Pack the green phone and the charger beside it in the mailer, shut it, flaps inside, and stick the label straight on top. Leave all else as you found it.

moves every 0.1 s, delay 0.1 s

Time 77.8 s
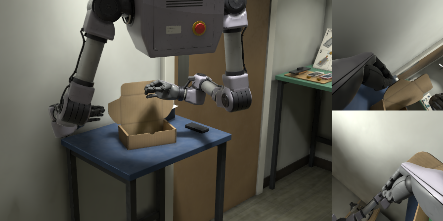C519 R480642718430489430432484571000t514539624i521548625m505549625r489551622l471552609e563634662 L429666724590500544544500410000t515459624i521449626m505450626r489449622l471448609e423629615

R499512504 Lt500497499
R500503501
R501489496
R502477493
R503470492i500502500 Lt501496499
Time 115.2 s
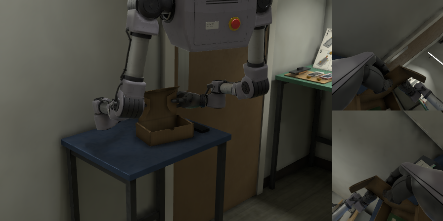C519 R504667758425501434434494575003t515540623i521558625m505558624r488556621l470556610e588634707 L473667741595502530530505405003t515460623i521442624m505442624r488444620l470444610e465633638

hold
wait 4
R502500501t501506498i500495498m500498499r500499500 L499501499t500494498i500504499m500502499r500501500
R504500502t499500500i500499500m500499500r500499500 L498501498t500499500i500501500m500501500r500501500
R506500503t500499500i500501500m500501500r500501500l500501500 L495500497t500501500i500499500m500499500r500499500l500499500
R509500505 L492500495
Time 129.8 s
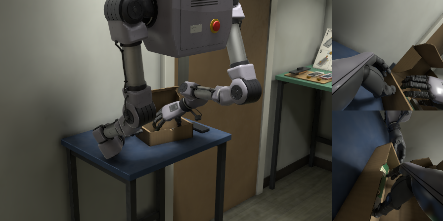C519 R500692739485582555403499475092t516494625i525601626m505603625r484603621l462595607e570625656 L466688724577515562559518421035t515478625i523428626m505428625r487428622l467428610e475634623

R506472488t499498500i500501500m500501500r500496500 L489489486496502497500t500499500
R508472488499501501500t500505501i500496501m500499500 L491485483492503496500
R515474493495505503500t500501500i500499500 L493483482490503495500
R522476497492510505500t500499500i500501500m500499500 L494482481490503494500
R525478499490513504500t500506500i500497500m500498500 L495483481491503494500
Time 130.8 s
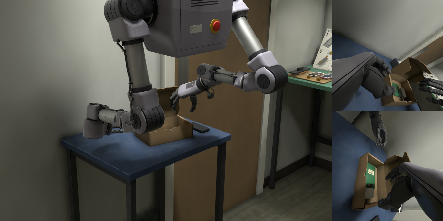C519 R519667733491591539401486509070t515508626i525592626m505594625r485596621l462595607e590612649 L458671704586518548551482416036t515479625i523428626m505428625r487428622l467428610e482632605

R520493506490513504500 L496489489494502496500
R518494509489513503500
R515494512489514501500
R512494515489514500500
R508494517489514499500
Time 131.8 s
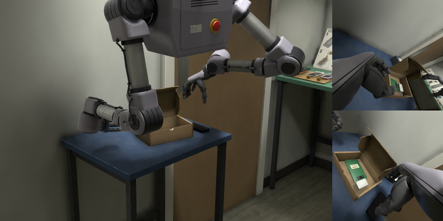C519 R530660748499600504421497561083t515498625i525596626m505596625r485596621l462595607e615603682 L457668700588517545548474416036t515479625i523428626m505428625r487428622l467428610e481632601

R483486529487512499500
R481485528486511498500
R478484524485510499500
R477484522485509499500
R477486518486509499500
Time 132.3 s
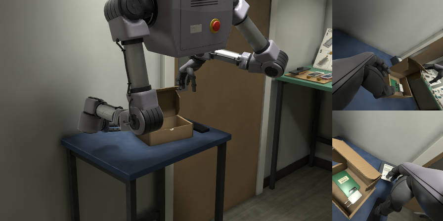C519 R520652762499598478435516575083t515498625i525596626m505596625r485596621l462595607e606611707 L457668700588517545548474416036t515479625i523428626m505428625r487428622l467428610e481632601

R474488515485509500500
R471493510486510501500
R469497506487511502500
R467503500487511503500
R468506497488511503500
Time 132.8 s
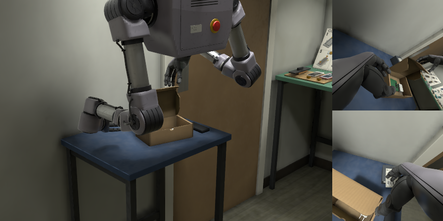C519 R505648767490589454449535579083t515498625i525596626m505596625r485596621l462595607e581624717 L457668700588517545548474416036t515479625i523428626m505428625r487428622l467428610e481632601

R479505497493507502500
hold
hold
hold
hold
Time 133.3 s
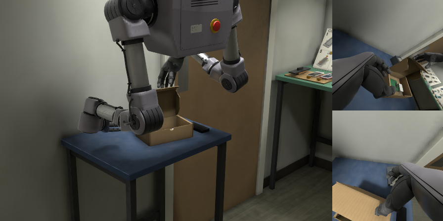C519 R497649765485584448455541579083t515498625i525596626m505596625r485596621l462595607e567629715 L457668700588517545548474416036t515479625i523428626m505428625r487428622l467428610e481632601

hold
hold
R502507496
R503514492
R505516489499500499500
R505514490498500498500
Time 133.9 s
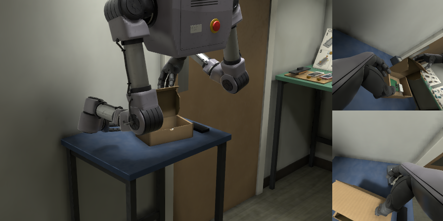C519 R498652764485584448455541579083t515498625i525596626m505596625r485596621l462595607e568630712 L457668700588517545548474416036t515479625i523428626m505428625r487428622l467428610e481632601

R506515490496500498500
R506515490496500498500t499502500
R507514488495500497500
R507512487494500497500t498504500
R507511487494500497500
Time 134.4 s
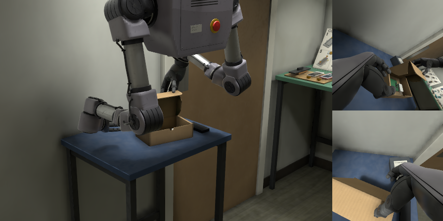C519 R501659758488581442457548576086t516495624i525596626m505596625r485596621l462595607e569631707 L457668700588517545548474416036t515479625i523428626m505428625r487428622l467428610e481632601

R508512487494500496500t498506501
R509512486t498506501
R509512485t498507501
R509511485504500502500
R508511486508500505500t498507501
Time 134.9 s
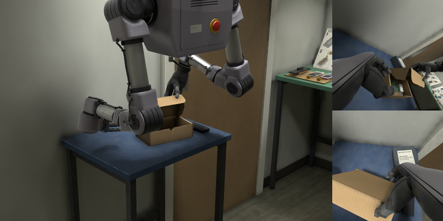C519 R505664751492576436459556572085t516495624i525596626m505596625r485596621l462595607e572631702 L457668700588517545548474416036t515479625i523428626m505428625r487428622l467428610e481632601

R508510487512500507500t498508501
R507510488515500508500t497508501
R507511488516500509500t497509501
R507511489515500509500
R504508493509500506500
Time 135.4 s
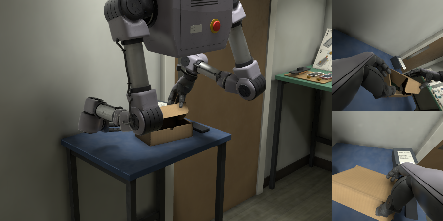C519 R509670745482586453454535581082t514499624i525596626m505596625r485596621l462595607e581628684 L457668700588517545548474416036t515479625i523428626m505428625r487428622l467428610e481632601

R502504497504500502500t500505501
Rt500504501r500498501
Rr500498501
Rt501504501
Rr500497501
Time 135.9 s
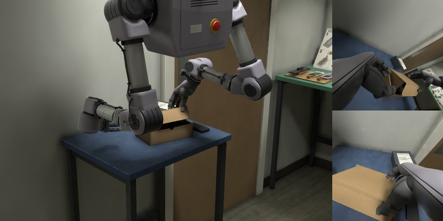C519 R510672743478589460452525584081t514499625i525596626m505596625r485597621l462595607e584626678 L457668700588517545548474416036t515479625i523428626m505428625r487428622l467428610e481632601

hold
Rt501502500l500499500
Rt501506501i500497501m500498500r500495500l501496501
Rr501494500
hold
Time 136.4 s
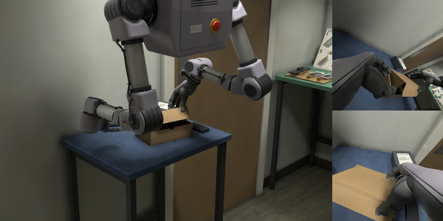C519 R510672743478589460452525584082t514498625i525596626m505596625r485597622l462593608e584626678 L457668700588517545548474416036t515479625i523428626m505428625r487428622l467428610e481632601

Rt501506500i500499500
Rt502515500
hold
hold
Rt501510500r500494500
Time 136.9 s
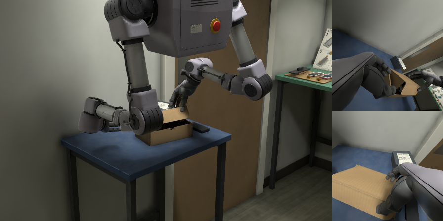C519 R510672743478589461452525584076t515502625i525592627m505594625r485596621l464587610e584626678 L457668700588517545548474416036t515479625i523428626m505428625r487428622l467428610e481632601

hold
hold
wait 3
Rt502516500l500501500
Rt502517500
hold
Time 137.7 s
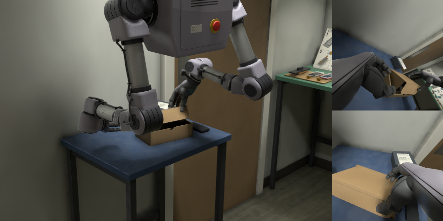C519 R510672743478589461451525584074t516504624i525592627m505594625r485596621l463587610e584626678 L457668700588517545548474416036t515479625i523428626m505428625r487428622l467428610e481632601

Rt501514500
Rt500511500
Rt499511500
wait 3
R500502500t500514500
Rt500515500
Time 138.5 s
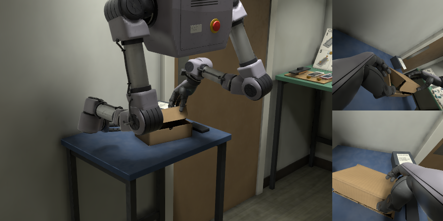C519 R510672743478589461452525584071t516507625i525593627m505594625r485596621l463588609e584626678 L457668700588517545548474416036t515479625i523428626m505428625r487428622l467428610e481632601

hold
hold
hold
hold
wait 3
R502507497505501503500
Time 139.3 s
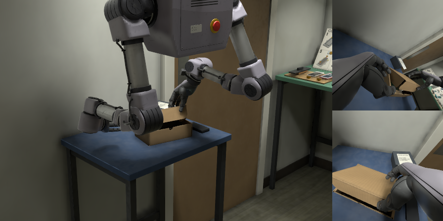C519 R510672743478589461452525584069t516509625i525593627m505594625r485597621l463588609e584626678 L457668700588517545548474416036t515479625i523428626m505428625r487428622l467428610e481632601

R504512493511501507500
R505515490513501508500
R505516491513500508500
R504517492513500509500
R503516493512501508500
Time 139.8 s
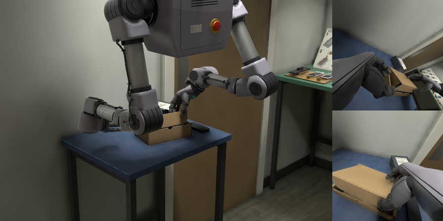C519 R511676741468592478450503587067t517511625i525593627m505594625r485598620l463588609e587621665 L457668700588517545548474416036t515479625i523428626m505428625r487428622l467428610e481632601

R502511496507501505500
Rt500511499
R500503500499500500500t500512499r501491501
hold
hold
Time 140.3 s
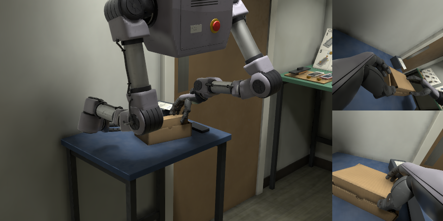C519 R512680739461591491450487586066t517512625i525593627m505595625r485599620l463588609e588618659 L457668700588517545548474416036t515479625i523428626m505428625r487428622l467428610e481632601

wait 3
Rt500506500r500495501
Rt500501500m500499500r500500501
Rt500499500i500501500m500501500r500501500l500501500
Rr500501500
Rt500499500i500502500m500502500r500501500l500502499
Ri500502500m500502500r500501500
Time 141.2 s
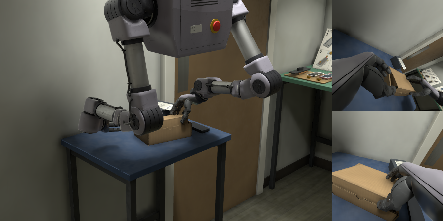C519 R512680739461591490451488586071t517510625i525594626m505596625r484601620l463588609e588618659 L457668700588517545548474416036t515479625i523428626m505428625r487428622l467428610e481632601

Rt500495500i500505500m500506500r500505500l499506498
Rt499488499i501506499m500507500r500503501
Rt499487499r500502501l498507497
Rt499491499m500501500r500499502l499504498
R499502501m500498500
R499504500i500499500m500496500r500498501
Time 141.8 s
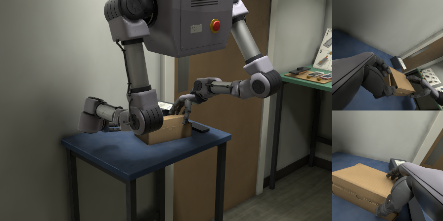C519 R512680739461591490451488586090t515497624i525601626m505603625r484605621l462592608e588619659 L457668700588517545548474416036t515479625i523428626m505428625r487428622l467428610e481632601

R500507500m500496500r500497501
R500509499i500498500m500497500r500496501
R500508499i500498500
Rr500496501
R500500498497500499500
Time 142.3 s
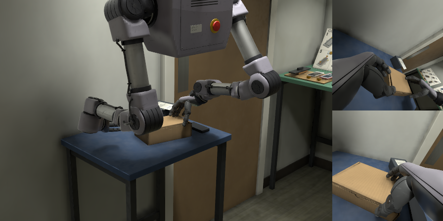C519 R512682740461591491451487586087t515496624i525598626m505598625r484604622l462592608e587619659 L457668700588517545548474416036t515479625i523428626m505428625r487428622l467428610e481632601

R501493496495500498500r500495501
R501489494492500496500
R501489491489500494500r500499500
R501491490487500492500r500501499
R502492489485500492500r500500499
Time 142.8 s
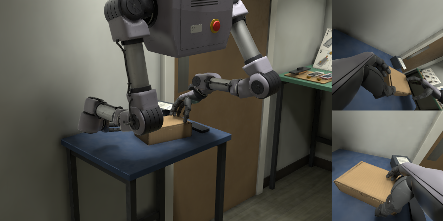C519 R513678736467592479451502587087t515496624i525598626m505598625r484600623l462592608e587619659 L457668700588517545548474416036t515479625i523428626m505428625r487428622l467428610e481632601

R502493488485499492500
R502492488485499491500r500498500
R502494489487500492500
R501498492489500494500
R501503494492499496500
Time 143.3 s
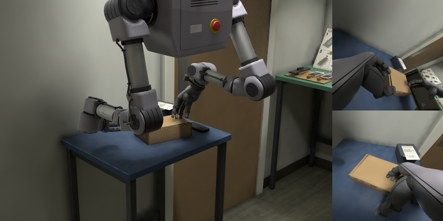C519 R514675729480588456453531583087t515496624i525598626m505598625r485598622l462592608e584623663 L457668700588517545548474416036t515479625i523428626m505428625r487428622l467428610e481632601

R501508498496499497500
R501509499
hold
hold
Rr500503500
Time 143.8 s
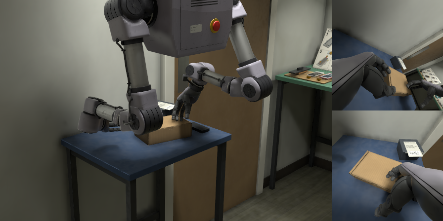C519 R514676729483586452453536581087t515496624i525598626m505598625r485596622l462592608e582624665 L457668700588517545548474416036t515479625i523428626m505428625r487428622l467428610e481632601

hold
Rr500504500
hold
hold
Rr500505500
hold
Rr499506500
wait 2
Rr499506500
Rr499507500
L501500499
hold
Rr499508499 L500500499
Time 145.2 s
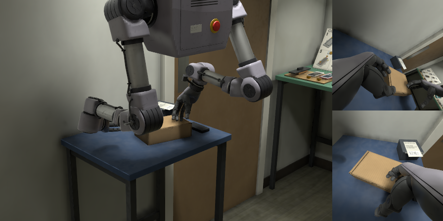C519 R514676728483586453453535581087t515496624i525598626m505598625r485596622l462593608e581624665 L457668700588517545548474416036t515479625i523428626m505428625r487428622l467428610e481632601

hold
hold
R501495498t500502500i500499500m500498500r500504499l501497501
R501486498t500506500i500496500m500495500r500497499l501494502
R500479500t500509500i499492500m500491500r501490500l502492501
R500478502500501501500t500510500i499490500m500490500r501488500l502492500
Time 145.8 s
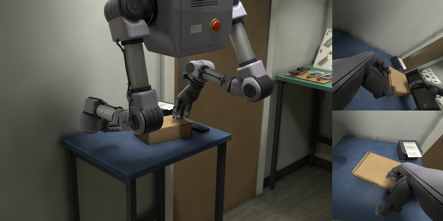C519 R515672728484586451454537581080t515500624i525595626m505595625r485597621l464586610e582624665 L457668700588517545548474416036t515479625i523428626m505428625r487428622l467428610e481632601

R501490513505503502500t500511500i499490500m500489500r501489500l502492499
R503503524511505503500t500511500i499490500m500489500r501489500l502491499
R504509530515505504500t500511500i499489500m500489500r501489500l502491500
R503509530517504504500t500510500i499489500m500489500r501489500l501495500
R503507529517503504500t500510500i499489500m500490500r501489500l501497500
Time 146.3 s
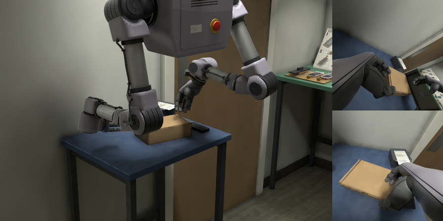C519 R515670737478591464457524587050t515515624i523580626m505579625r486580622l466574609e587623668 L457668700588517545548474416036t515479625i523428626m505428625r487428622l467428610e481632601

R502506528517502505500t500507499i500495499m500498500r501494500
R503505528518501505500t500498500i500498500m500499500r500499500
R502504526518500505500t500499500i500499500m500498500r500499500
R501504524517499505500t500502500m500499500
R500503523517497505500t501519496i499491498m500495499
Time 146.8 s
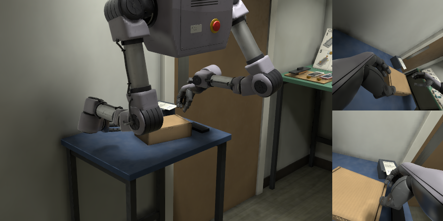C519 R516673753469595494459492591035t515521624i523571626m505572625r487571622l467571609e592621670 L457668700588517545548474416036t515479625i523428626m505428625r487428622l467428610e481632601

R499502521517496505500t500501500i500499500m500499500
R499502519516495505500t499498501
R499503517515495505500t499492502
R499503515515494505500
R498503513515493505500
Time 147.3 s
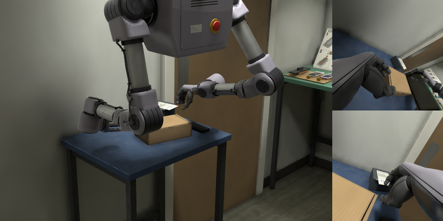C519 R516674766459589520454460579029t515525624i522569625m505569625r487570622l467571609e594620674 L457668700588517545548474416036t515479625i523428626m505428625r487428622l467428610e481632601

R499503513515493505500
R499504512515492505500
R499505511515492505500
R500505509514492505500
R501505509514491505500
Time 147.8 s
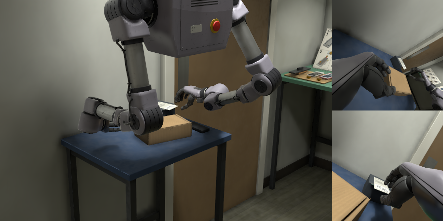C519 R515676773447577537448437558030t515524624i522569626m505569625r487570622l467571609e593622680 L457668700588517545548474416036t515479625i523428626m505428625r487428622l467428610e481632601

R503506509514491505500
R503505508513492505500
R502503505508495503500
R501501502
hold
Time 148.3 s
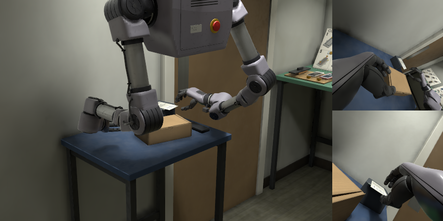C519 R515677777437564544447423537030t515524624i522569626m505569625r487570622l467571609e590624688 L457668700588517545548474416036t515479625i523428626m505428625r487428622l467428610e481632601

hold
hold
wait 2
R491507506
R483514513
R479514515500500501500
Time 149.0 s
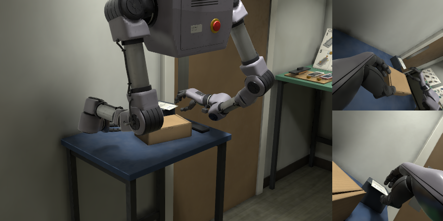C519 R513679778437565544447424537030t515524624i522569626m505569625r487570622l467571609e588625688 L457668700588517545548474416036t515479625i523428626m505428625r487428622l467428610e481632601

R483511512
R487507509
R490503507
R494501504
hold
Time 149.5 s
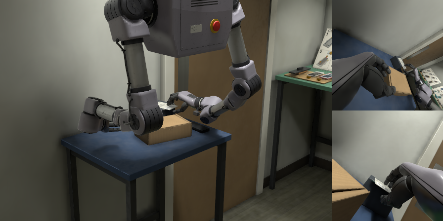C519 R505684784437564544448423537030t515524624i522569626m505569625r487570622l467571609e577630694 L457668700588517545548474416036t515479625i523428626m505428625r487428622l467428610e481632601

hold
hold
Rt500503500i500498500m500498500r500499500l500498500
Rt500506500i499494500m500495500r500495500l501495500
hold
Rt500505500i499494500m500495500r500495500l501495500
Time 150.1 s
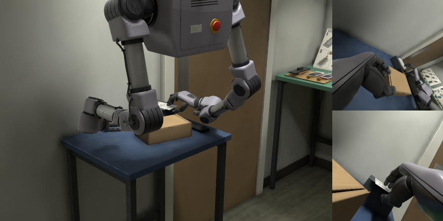C519 R505684784437564544447423537023t515528625i522565626m505566625r487567622l468568609e577630694 L457668700588517545548474416036t515479625i523428626m505428625r487428622l467428610e481632601

Rt500504500i499494500m500495500r500495500l501495500
Rt500504500i499494500m500495500r500495500l501495500
Rt500505500i499494500m500495500r500495500l501495500
R500500500t500505500i500499499m500495500r500495500l501495500
Rt500505500i500500499m500500499r500495500l501495500
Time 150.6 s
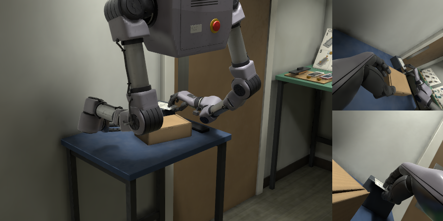C519 R505683784437564544448423537009t515535625i521558626m505559626r488560622l469560609e577630694 L457668700588517545548474416036t515479625i523428626m505428625r487428622l467428610e481632601

R500501500t500506499m500500499r500495500l501495500
Rt500502499i500499500m500498499r500495500l501496500
Rt501507497i500495498m500496499r500499499
Ri500495499r500498499
hold
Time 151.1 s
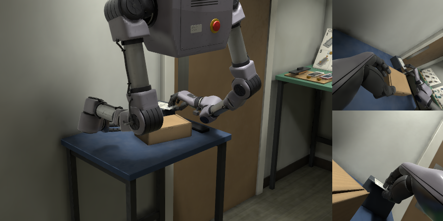C519 R505683784437564544448423537005t515538624i521558625m505559625r489555622l470554609e577630694 L457668700588517545548474416036t515479625i523428626m505428625r487428622l467428610e481632601

Rm500497499r500499500
hold
Ri500496498
R500501500t500505499i500495498m500496499r500498499
R498494501t501506498
R496486503t501507498i500495498
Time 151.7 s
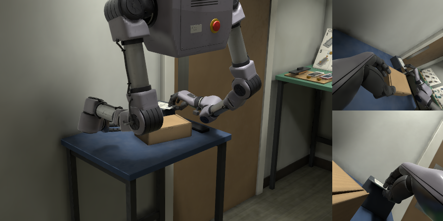C519 R505683784437564544448423537002t515540623i521557625m505558625r489555621l471554609e577630694 L457668700588517545548474416036t515479625i523428626m505428625r487428622l467428610e481632601

R494481504t501507498i500495498
R494480504501500501500t501507498i500496499
R494480504502500502500t501507498i500495499m500498499
R493480505503500503500t501508497i499494498m500497499
R493479505503500505500t501509496i499493497l500499500
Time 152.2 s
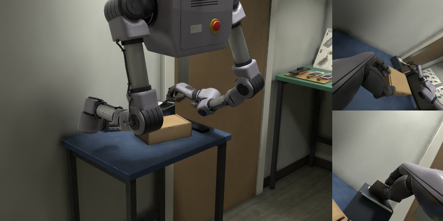C519 R502673786436562545449422536000t515543623i521555625m505556624r489554621l471554609e580629694 L457668700588517545548474416036t515479625i523428626m505428625r487428622l467428610e481632601

R493477505504500506500t501510496i499492497m500496498
R493475505505500508500
R495474503506500509500
R496477498506497507500
R498482492505494505500
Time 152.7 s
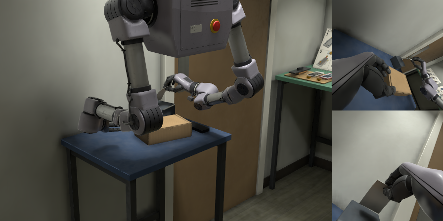C519 R499659788428549549459413528000t515544622i521554624m505555624r489554621l471553609e580629695 L457668700588517545548474416036t515479625i523428626m505428625r487428622l467428610e481632601

R499489485502489502500
R499497479501485499500
R499501476500482497500
R498502475500482496500
R499503474499481496500
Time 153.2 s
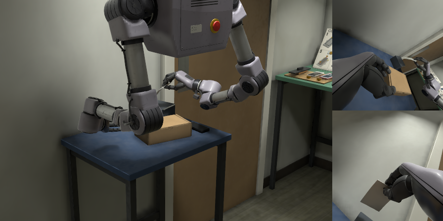C519 R497656778419548532454412515000t515544622i521554624m505555624r489554621l471553609e584627697 L457668700588517545548474416036t515479625i523428626m505428625r487428622l467428610e481632601

R499503474499481496500
R499502475500481496500
R498502475500481496500
R498503475499481495500
R498502475499482495500
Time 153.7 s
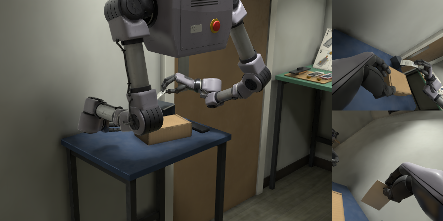C519 R497657763416555504445416498000t515544622i521554624m505555624r489554621l471553609e588625701 L457668700588517545548474416036t515479625i523428626m505428625r487428622l467428610e481632601

R497502475499482496500
R497502475500481496500
R497502475500481496500t501509497m500496498
R497502475499482496500
R497503474499481495500
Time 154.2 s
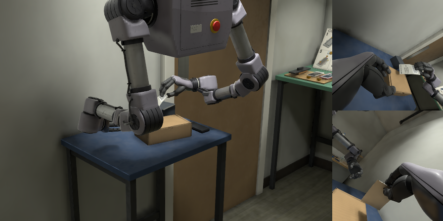C519 R495659748424561477443421479000t515544623i521554624m505555624r489554621l471553609e586625705 L457668700588517545548474416036t515479625i523428626m505428625r487428622l467428610e481632601

R497502476500483496500
R498501485500489497500
hold
hold
hold
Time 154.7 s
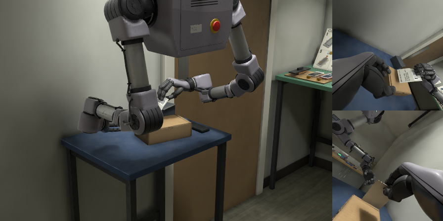C519 R495659740433565463444424469000t515544623i521554624m505555624r489554621l471553609e582626707 L457668700588517545548474416036t515479625i523428626m505428625r487428622l467428610e481632601

hold
hold
hold
R500510500498499499500
R500519501497498499500
R503519503497498499500m500495498
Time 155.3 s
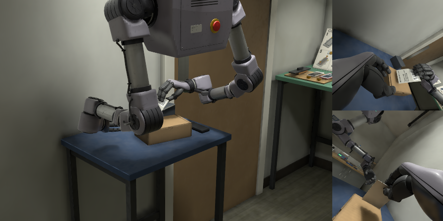C519 R495662740434564461443424469000t515544623i521554624m505555624r489554621l471553609e581627707 L457668700588517545548474416036t515479625i523428626m505428625r487428622l467428610e481632601

R507516505
R511515506
R511515506
R510515505501500500500
R509515505502501500500
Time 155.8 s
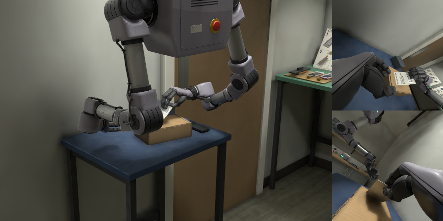C519 R499671742435564459443423470000t515543623i521554624m505555624r489554621l471553609e577628710 L457668700588517545548474416036t515479625i523428626m505428625r487428622l467428610e481632601

R508516504502501501500
R508517504
R506518503501501500500
R504517502502501500500
R503511501
